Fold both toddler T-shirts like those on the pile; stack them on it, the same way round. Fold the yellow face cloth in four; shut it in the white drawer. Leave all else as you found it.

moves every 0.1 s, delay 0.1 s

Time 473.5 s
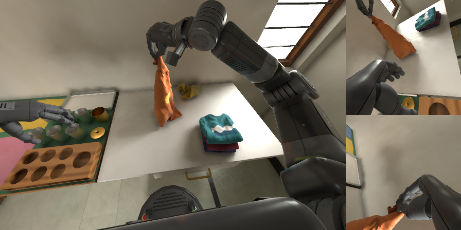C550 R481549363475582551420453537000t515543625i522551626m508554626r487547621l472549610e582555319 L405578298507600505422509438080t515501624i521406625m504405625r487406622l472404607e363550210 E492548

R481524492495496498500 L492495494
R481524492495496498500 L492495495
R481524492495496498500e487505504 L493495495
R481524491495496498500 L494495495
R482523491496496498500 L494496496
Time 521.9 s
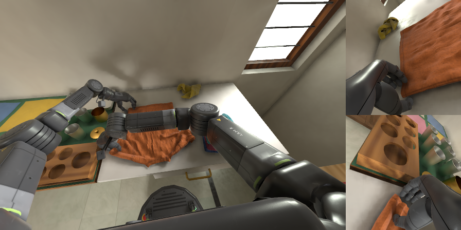C550 R428634309507600499402507516040t515519624i521575625m504574625r487575621l472577610e527581313 L431634375508600504411509456034t515478624i521429626m504429625r487428622l473426609e398576289 E492548

R503499499500500499500t500504500i500498500m500498500r500497500l500498500 L502500499501500500500t500498501i500504500m500503500r500504500l500503500
R505499499t500507500i500496500m500495500r500495500l500496500 L503500500501500499500t500496501i500506500m500505500r500506500l500505500
R505499499499500498500 L503500500501500498500i500506500m500505500r500506500
R504499500499500498500t500505500i500496500m500495500r500495500l500496500 L504501500t500493500i500506500m500505500r500506500l500505500
R503499500500500498500t500504500i500496500m500495500r500495500l500495500 L504501500501500498500t500493500i500506500m500505500r500506500l500505500
R503500499500500498500t500504500i500496500r500495500 L503501500501500498500t500493499i500506500m500505500r500506500l500505500
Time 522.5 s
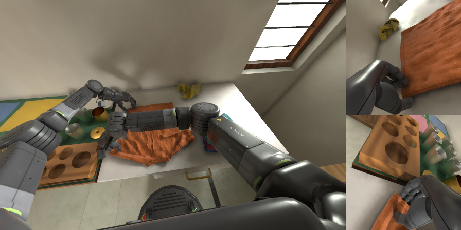C550 R429634309509600498402509516028t515526624i521570625m504569625r488569621l472572610e527580314 L432634375510599505411511456024t515475625i521436626m504435625r487436622l472432609e398577290 E492548

R503500499500500497500t500504500i500496500m500495500r500495500l500495500 L503501500501500497500t500493500i500506500m500505500r500506499l500505500
R503500499t500504500i500496500m500495500r500495500l500495500 L503501500501500497500t500493500i500506500m500505500r500506499l500505500
R503500499500500497500t500504500i500496500r500495500l500494500 L503501499502500497500t500494500i500506500m500505500r500506500l500505500
R504500499499500497500t500504500i500496500m500495500r500495500l500494500 L503501499t500493500i500507500m500505500r500505500l500505500
R503500499499500497500t500504500i500496500m500495500r500495500l500494500 L503501499501500498500t500493499i500507499m500505500r500505500l500506500
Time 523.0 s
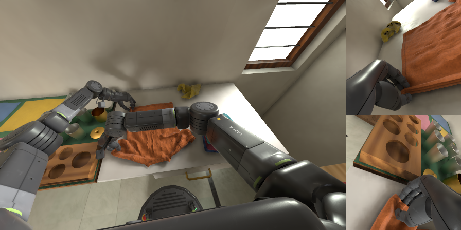C550 R430634308513599498402513516016t515532625i521565625m504562625r488561621l472564610e526579314 L432634376514599507412515456008t514466625i521445626m504442626r487445622l472440609e398578289 E492548

R503500499499500497500t500504500i500496500m500495500r500495500l500494500 L504501500501500497500t501493499i500507498m500505500r500506500l500506500
R503500499500500497500t500505500i500496500m500495500r500495500l500494500 L503501500502500497500t501493499i500506498m500506499r500505500l500506500
R503500499500500497500t500505500i500496500m500495500r500495500l500494500 L503501500502501497500t501493500m500506500r500504500l501506500
Rt499505500i500496500m500495500r500495500l500494500 Lt501497499m500506500l501505500
Rt499505500i500496500m500495500r500495500l500494500 Lt500494498i499502499m500501499
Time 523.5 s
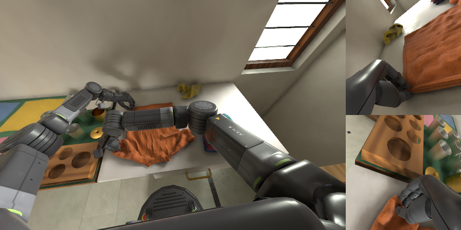C550 R431634308518598497403518516004t516538625i521559625m504554625r487554622l472555610e525578314 L433633376518598509412520457000t515463626i522449626m504449626r487452622l472449610e398579289 E492548

Rt499506500i500496500m500495500r500495500l501495499 Lt502477491i498512495m500505496
Rt500506499i500496500m500494499r500495500 Lt504461482i497519491m501509494
Rt500507499i500495500m500494499 Lt507452472i497526487m501512493
Rt500503499i500494500
Ri500494499m501497498
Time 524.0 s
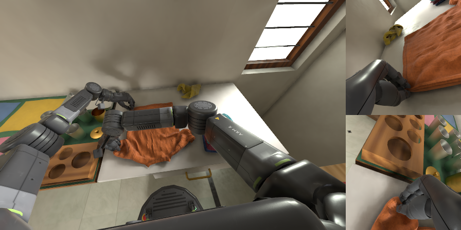C550 R431634308518598497403519516000t515540626i521555626m503551627r487547622l473549609e525578314 L433634376518598509412520457000t515460625i522448626m505449625r487453622l473451609e398580289 E492548

Ri500493498m501498498
Rt501514495i499493497m501494497
Rt503531487i498485494m501490495 Li497528486m501513493
Rt506545475i497477488m501485492
Rt507548472i498475487m502485492
hold
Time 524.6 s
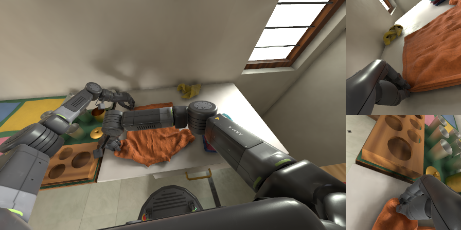C550 R431634308518598497403519516000t515541625i521553626m504550626r487547622l473549609e525578314 L433634376518598509412520457000t514460625i521448626m503450625r487453622l473451609e398580289 E492548

R501499499
hold
Rt507545472
R502494500 L502499499
R503489500 L502497499
R506483500500499501500 L503494499
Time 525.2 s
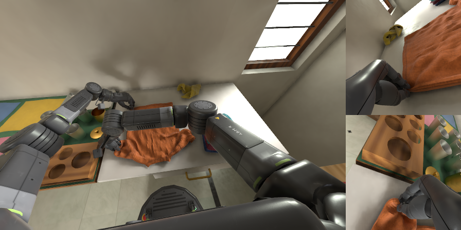C550 R432632308518598497403519516000t515542625i521553626m502549626r487547622l473549609e525578314 L433634376518598509412520457000t514460625i521448626m503450625r487453622l473451609e398580288 E492548

R508479500500498502500 L504491500
R511477501500498502500 L504490500
R514479502500498501500e513488508 L504490500
R517481502500498501500 L505491500
R520483502500498501500 L506491500
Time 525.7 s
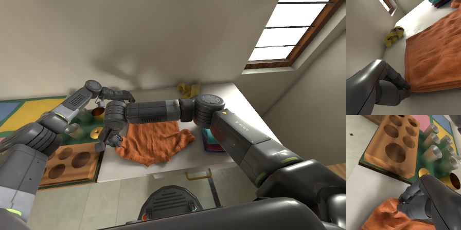C550 R437623309516599498402516513000t515542625i521553626m502549626r487547622l473549609e531573317 L435630376518598509412520457000t514460625i521448626m503450625r487453622l473451609e398578288 E492548

R521485503500498501500 L507493500
R522488503500498501500 L507493500
R523490503 L507494500
R524492504500499501500 L508495500
R525495504500498502500 L508497500
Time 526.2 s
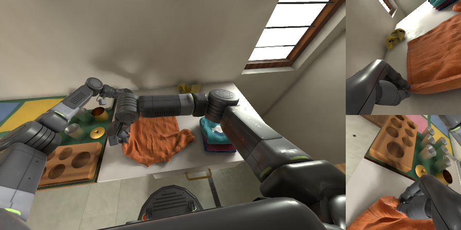C550 R448617311514599498402514511000t515542625i521553626m502549626r487547622l473549609e543571320 L438627377518598509412520457000t514460625i521448626m503450625r487453622l473451609e398577289 E492548

R525499504 L508497501
R525501504500498501500 L507498501
R524502504500498501500 L508499500
R524505503 L507500500
R523507503500499501500 L508500500
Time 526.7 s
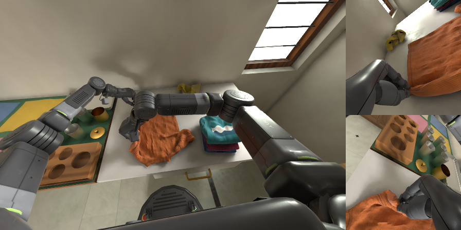C550 R459618313512599499401512507000t515542625i521553626m502549626r487547622l473549609e555573321 L441627377518598509412520457000t514460625i521448626m503450625r487453622l473451609e399577290 E492548

R521511503500498501500e523504497 L507502500
R519514503500498502500 L506503500
R515518502500498502500 L504505500
R512520501500498501500 L503505500
R507517500500498501500 L503504499
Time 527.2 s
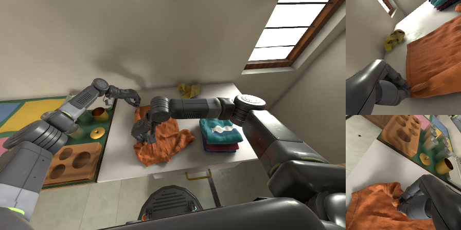C550 R467626315510600499401510504000t515542625i521553626m502549626r487547622l473549609e565577319 L443630378518598509412520457000t514460625i521448626m503450625r487453622l473451609e401579291 E492548

R504513500 L502503499
R502507499
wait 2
R501499499
hold
R502498500
R504496500 L503497499
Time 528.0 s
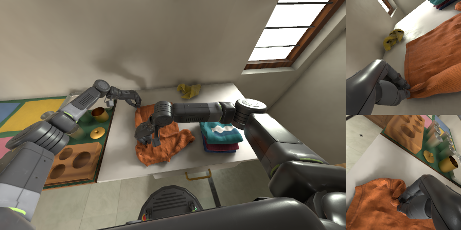C550 R468630315509600499400509503000t515542625i521553626m502549626r487547622l473549609e566579318 L444631378518598509412520457000t514460625i521448626m503450625r487453622l473451609e401579291 E492548

R507494501501500501500 L504496500
R510492501 L506495500
R512493501 L507495500
R512494501 L508495500
R512497501 L508497500e501497502
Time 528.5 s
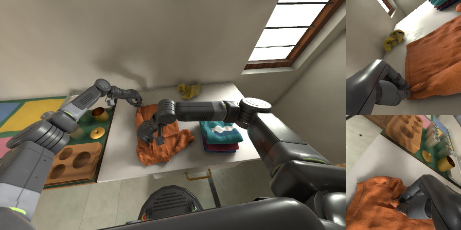C550 R472628316508600500400508503000t515542625i521553626m502549626r487547622l473549609e571578317 L446630378518598509412520457000t514460625i521448626m503450625r487453622l473451609e402579291 E492548

R512499501 L508499500e502497503
R513502502 L507500500
R512504502 L508501501
R511506501 L507502501
R508506501 L506502500
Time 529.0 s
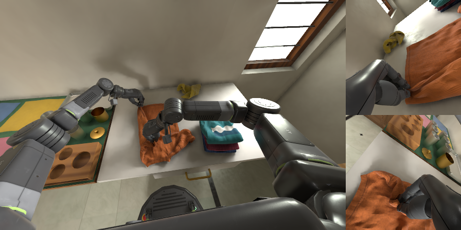C550 R478628317508600500400508503000t515542625i521553626m502549626r487547622l473549609e577578316 L449630379518598509412520457000t514460625i521448626m503450625r487453622l473451609e403578292 E492548

R506504501 L504501499
L502500499
hold
hold
hold
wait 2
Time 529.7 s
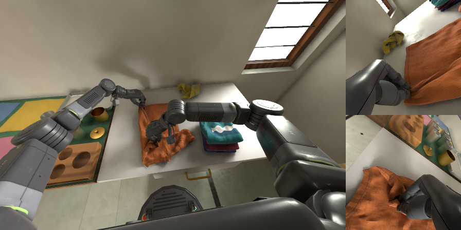C550 R480630318508600500400508503000t515542625i521553626m502549626r487547622l473549609e578579315 L450631379518598509412520457000t514460625i521448626m503450625r487453622l473451609e403578292 E492548

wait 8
Li497528486
Rt506537479i498480490m503491494r500503500l499503501 Lt506462479i498522490m501508495r500497500l499497500
Rt502513493i500496497m502504498r500508500l498509501 Lt503485492i499504497m501495498r500488501l498489501
Rt500488499i500512499m501514500r500517501l499519501 Lt501509499i500487500m501484501r500478502l498481501
Rt499481500i499515500m500518500r500520501 Lt501517500i500483500m501486500r500484500l500483500
Rt500478500i498517499m500517499r500514500 Lt501521501i500481499m501483501r501492499l501490499
Rt500487500i499509500m500510499r500508499l501507499 Lt500513501i500490499m500492500r500496499l501493499
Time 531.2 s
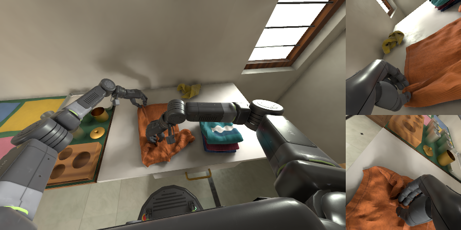C550 R480630318508600500400508503024t515528624i521567626m504566626r487567622l472568610e578579315 L450631379518598509412520457024t515473624i521432626m504435625r487434622l472432610e403578292 E492548

Rt500496500i500502500m500503500 Lt500504500i500498499l501496499
Lt500499500i500502500r500497500
Lm500501500
Rt500501500
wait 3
R504500499 L504499499
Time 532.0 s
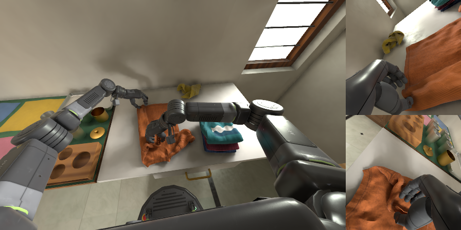C550 R480630318508600500400508503030t515524624i521569626m504570626r487569621l472572609e578579315 L450631379518598509412520457030t515476624i521430625m504431625r488430622l473428609e403578292 E492548

R509500500 L508500500
R516501500 L512501501
R521501500 L515501501
R524501500 L518500501
R524500501e521493493 L519500502
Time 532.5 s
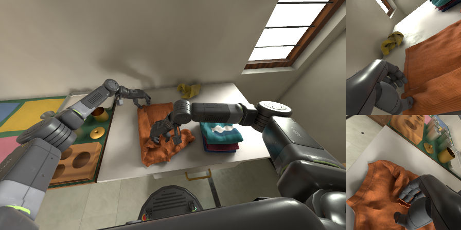C550 R487631318508600500400508503030t515524624i521569626m504570626r487570621l472572609e585578312 L456631380518598509412520457030t515476624i521430625m504431625r488430622l473428609e406579294 E492548

R522499501 L516499501
R520498502 L511498500500500501500
R517495501500501502500 L505495499499499502500
R515491501500502503500 L501491498498499503500
R514486501500503503500 L499486497498500504500
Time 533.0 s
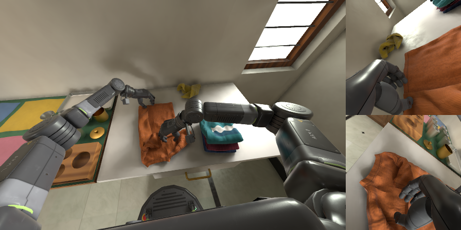C550 R497629319506600500400506505030t515524624i521569626m504570626r487570621l472572609e595575308 L461630380516598508412518456030t515476624i521430625m504431625r488430622l473428609e408578295 E492548

R513482501500503503500 L498481496498500504500
R512477502500503503500 L496477494498500504500
R510474502500502503500 L494475493498500504500e490481500
R506476502500502502500 L494477493499500504500
R503481500500501502500 L494482494499500503500
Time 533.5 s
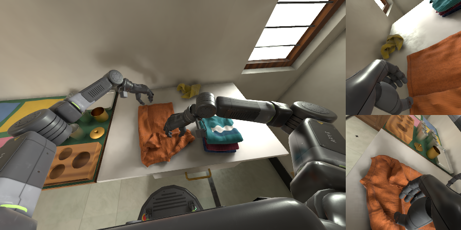C550 R502619321501600500400501509030t515524624i521569626m504570626r487570621l472572609e602571305 L458620378509600505411510456030t515476624i521430625m504431625r488430622l473428609e404570296 E492548

R501489500500501501500 L497490496
hold
L500498499
hold
hold
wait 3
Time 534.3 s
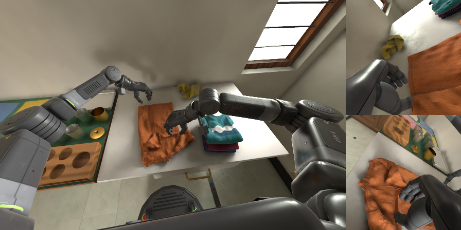C550 R502616321500600500400500510030t515524624i521569626m504570626r487570621l472572609e603570304 L458618377507600504411508456030t515476624i521430625m504431625r488430622l473428609e403569295 E492548

hold
R505498507t500498500i500502500m500502500r500502500l500502500 L497497491t500506500i500495500m500494500r500494500l500494500
R511496517 L495494482t500507500i500493500m500493500r500493500l500493500
R518493528501500501500r500502500 L494491471499500501500i500494500
R522492535 L496489463499500502500
R522493540500500502500 L498488460499500502500
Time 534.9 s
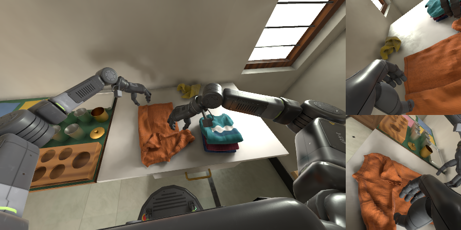C550 R509614331499600500400499510034t515522624i521571626m504571626r487572621l472574609e606568302 L456615367506600503411507455043t515482624i521424625m504424625r488424622l472422609e394568289 E492548

R518494540 L500489461499501502500e475490481
R513496539500500501500 L502492463
R507497538501500501500 L504494463498500501500
R500498538e485499512 L507496463498500502500
R495499537501500501500e480499515 L510497463498501502500
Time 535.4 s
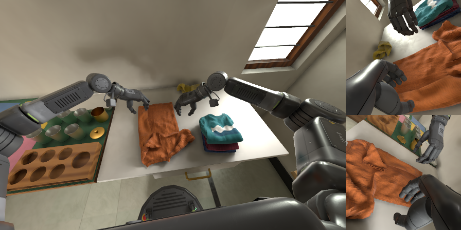C550 R514613351496600500401496510034t515522624i521571626m504571626r487572621l472574609e602568305 L457611349503600502410503456044t515483624i521424625m504424625r488424622l472422609e383564280 E492548

R491501538500500502500 L518499464499502502500
R488504540 L526499464499502503500
R485505539501500502500 L533499466498502503500
R484505537 L538499468498502503500
R484507533501501502500 L541499471498502503500e516496518
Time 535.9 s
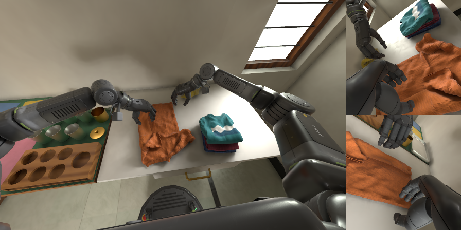C550 R508615371493600500401493509034t515522624i521571626m504571626r487572621l472574609e587570314 L470611332498600500409498458044t515483624i521424625m504424625r488424622l472422609e383563281 E492548

R485507529 L542499475e522495522
R487506522 L540499482499501502500
R489506515501500501500 L538501488
R490506511 L539502491
R491507509 L539505493500501500500
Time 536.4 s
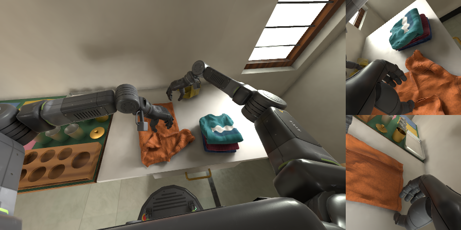C550 R501619382491600500401491510034t515522624i521571626m504571626r487572621l472574609e573572318 L490612323495600498409495460044t515483624i521424625m504424625r488424622l472422609e396562292 E492548

R491507507 L540508495
R491507506 L542510496
R491508504 L544512498
R492507503 L543513500e540508515
R494506501 L536512501e534506511
